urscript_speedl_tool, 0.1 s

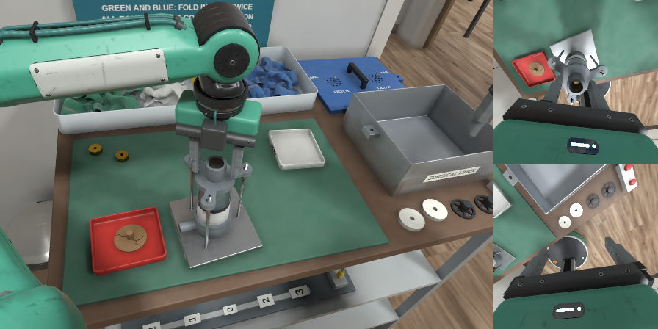R 471 331 436, 0 100 0, 99 0 -13, 110. L -1 411 387, 1 100 0, 99 -1 -13, 50. Base. Camera 591, 8 72 69, 99 -12 0

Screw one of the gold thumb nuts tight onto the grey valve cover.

speedl(in_tool([0.000, 0.000, 0.000, 0.00, 0.00, 0.00]), a=5) # right
rq_move(0) # right
speedl(in_tool([0.020, -0.034, -0.095, 0.00, 0.00, -0.61]), a=5) # left
rq_move(139) # left
set_base([0.000, 0.000, 0.00])
